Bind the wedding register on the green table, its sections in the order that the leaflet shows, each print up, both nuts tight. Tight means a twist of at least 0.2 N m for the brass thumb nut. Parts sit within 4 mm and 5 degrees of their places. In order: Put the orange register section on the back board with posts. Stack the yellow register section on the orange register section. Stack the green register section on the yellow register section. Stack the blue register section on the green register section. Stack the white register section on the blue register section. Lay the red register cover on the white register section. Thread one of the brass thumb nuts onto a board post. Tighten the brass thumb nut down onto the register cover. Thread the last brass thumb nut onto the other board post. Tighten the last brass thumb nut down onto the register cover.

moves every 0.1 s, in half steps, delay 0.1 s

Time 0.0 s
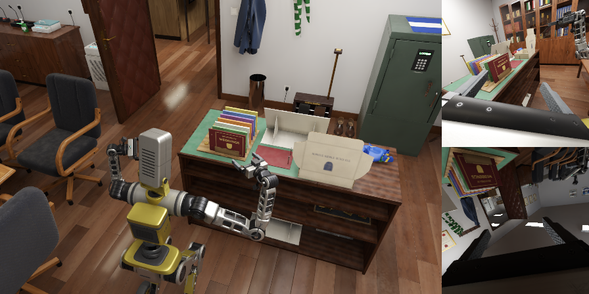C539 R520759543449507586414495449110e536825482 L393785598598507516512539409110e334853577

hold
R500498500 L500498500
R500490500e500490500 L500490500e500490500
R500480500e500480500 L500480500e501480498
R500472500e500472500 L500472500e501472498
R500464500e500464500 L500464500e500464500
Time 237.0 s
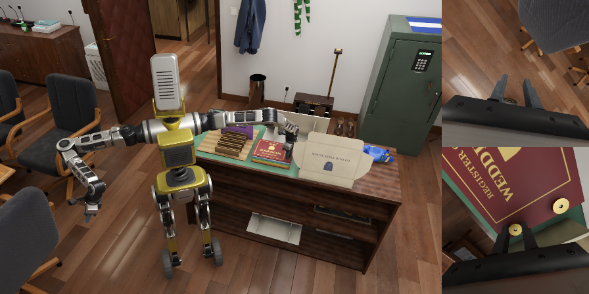C539 R597829622500600500561500579026e555728586 L328805488454589492466491594033e305741544

R500500500500502500507
R500500500500500500500
hold
R500500500500474500500
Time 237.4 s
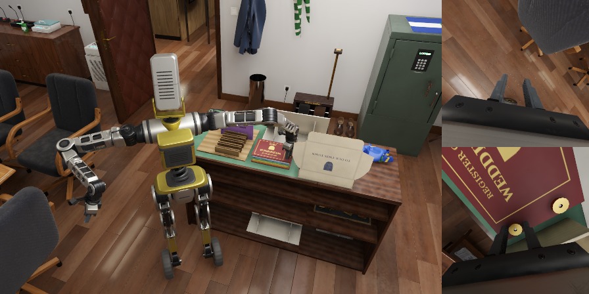C539 R597829622500600500561500579033e555728586 L328805488454589492466491594033e305741544

R500500500500428500500
R501500498500396500500e498514482
R500500500500388500500
R500500500500412500467
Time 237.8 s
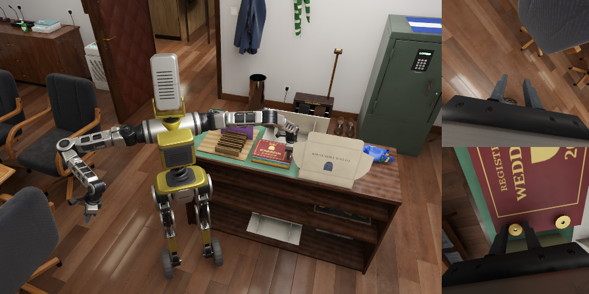C539 R597829622500600500508500600033e555730583 L328805488454589492466491594033e305741544

R500500500500458500500
hold
R500500500
hold
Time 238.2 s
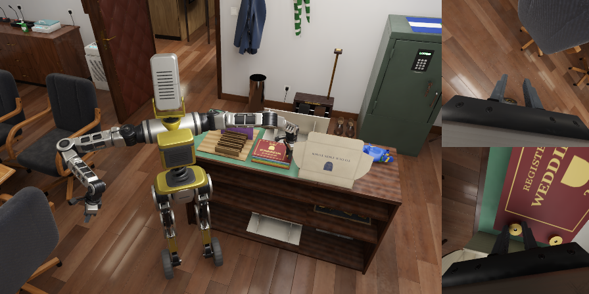C539 R597829622500600500479500598026e555731583 L328805488454589492466491594033e305741544

hold
R500500500500520500500e499502497
R500500500500542500500
R500500500500552500500
R500500500500494500500
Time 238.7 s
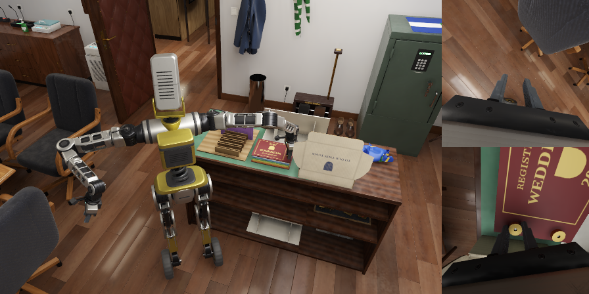C539 R597829622500600500503500600026e555730583 L328805488454589492466491594033e305741544

hold
hold
hold
hold
R500500500500526500500
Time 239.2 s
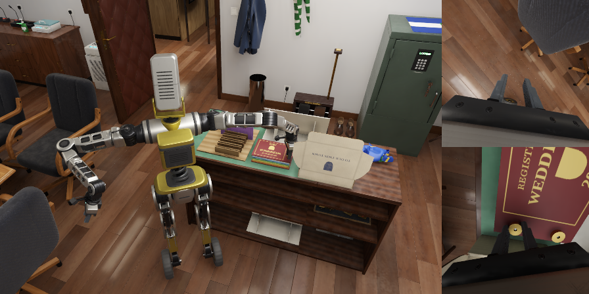C539 R597829622500600500493500600026e555731583 L328805488454589492466491594033e305741544

R500500500500554500500e501496506
R500500500500566500500
R500500500500568500500
R500500500500568500500
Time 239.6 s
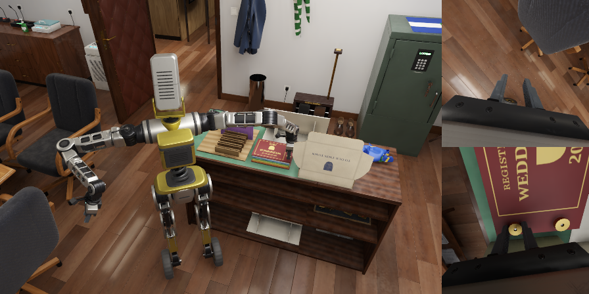C539 R597829622500600500534500594026e555729585 L328805488454589492466491594033e305741544

R500500500500562500510e499494504
R500500500500540500500
R500500500500516500500
R500500500
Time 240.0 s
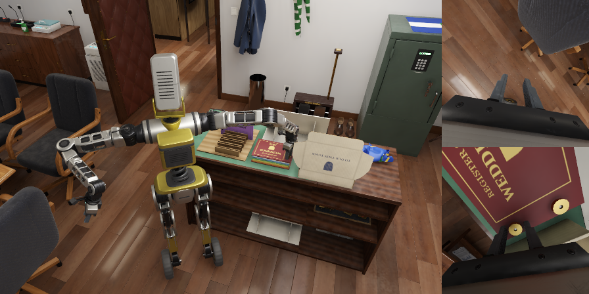C539 R597829622500600500561500579036e555728585 L328805488454589492466491594033e305741544

R500498500
R500492500500492500500
R500482500500482500505
R493470507499466497500
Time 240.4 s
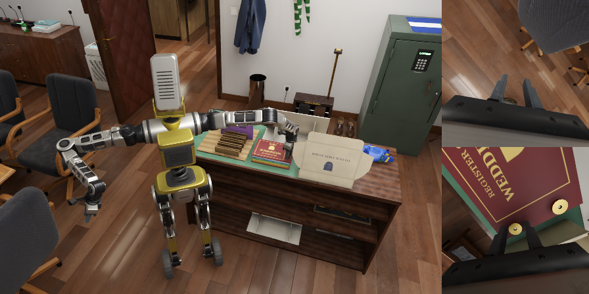C539 R597827622500600500555500583041e555727584 L328805488454589492466491594033e305741544

R482460519498450492503
R469454534499438484500e488464482
R457454548499432480500
R447456558500430476500
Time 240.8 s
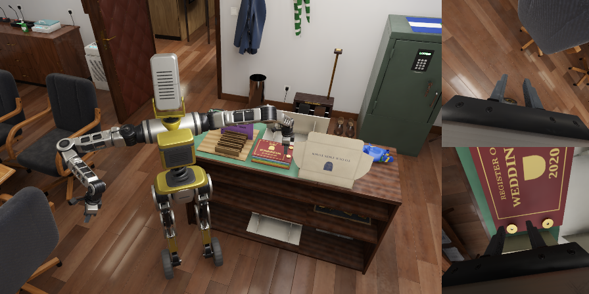C539 R591817630511599502513497599044e552719581 L328805488454589492466491594033e305741544

R440458566500430471504
R437458570502430472500e488466504
R438460569502432472500e492480502
R445464562501438474500e495486504
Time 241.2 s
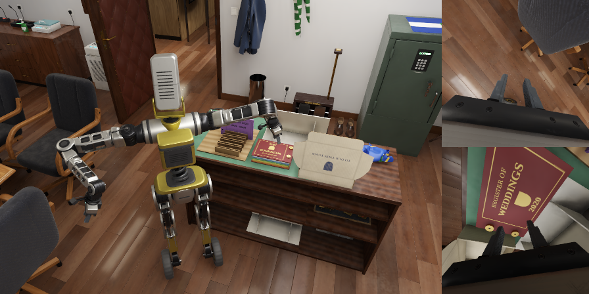C539 R576807646530594515454501589048e550711582 L328805488454589492466491594033e305741544

R452468555500446478500
R465478539500462486500
R480488522501478491503
R490496510502490497500
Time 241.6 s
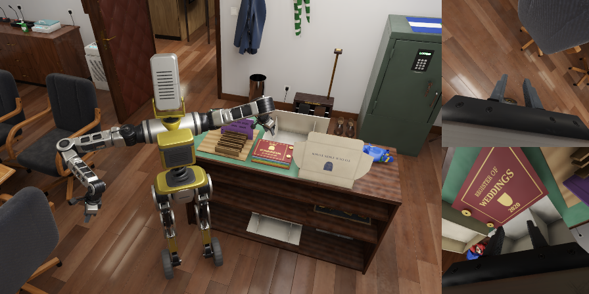C539 R569802654535591523434507575051e549709583 L328805488454589492466491594033e305741544

R498498503
hold
hold
hold
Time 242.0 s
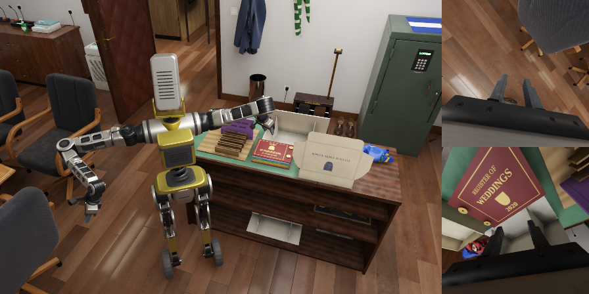C539 R569802654535591524434506574051e549709583 L328805488454589492466491594033e305741544

hold
hold
hold
hold
